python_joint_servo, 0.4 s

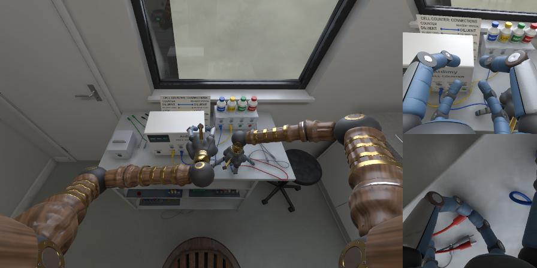R joints 39 78 -127 97 70 -56 62, 602 -189 833, 0 0 -100, 99 11 0, 0, tips 0 -9 162, 135 0 166, 0 9 162, -136 0 165. L joints 37 47 -109 133 -23 -102 -145, 608 -3 1142, 92 0 -39, 29 -67 68, 57, tips 0 38 179, 38 0 179, -1 -38 179, -38 0 179. Torso joints 503. Base. Head 0 50. Camera 114 -1 1742, 64 0 -77, 0 -100 0
right.servo_j([0.674, 1.356, -2.215, 1.687, 1.223, -0.980, 1.079])
right.gripper.move(0.000)
right.move_thumb(0.000, -0.009, 0.162)
right.move_index(0.135, 0.000, 0.166)
right.move_middle(0.000, 0.009, 0.162)
right.move_ring(-0.136, 0.000, 0.165)
left.servo_j([0.650, 0.827, -1.907, 2.313, -0.401, -1.775, -2.524])
left.gripper.move(0.057)
left.move_thumb(0.000, 0.038, 0.179)
left.move_index(0.038, 0.000, 0.179)
left.move_middle(-0.001, -0.038, 0.179)
left.move_ring(-0.038, 0.000, 0.179)
torso.move(0.503)
base.move(0.000, 0.000, 0.000)
head.move(0.001, 0.874)

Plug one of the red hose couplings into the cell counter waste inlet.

right.servo_j([0.683, 1.372, -2.204, 1.711, 1.231, -0.994, 1.082])
right.move_thumb(0.000, -0.003, 0.158)
right.move_index(0.124, 0.000, 0.173)
right.move_middle(0.000, -0.001, 0.155)
right.move_ring(-0.127, 0.000, 0.171)
left.gripper.move(0.056)
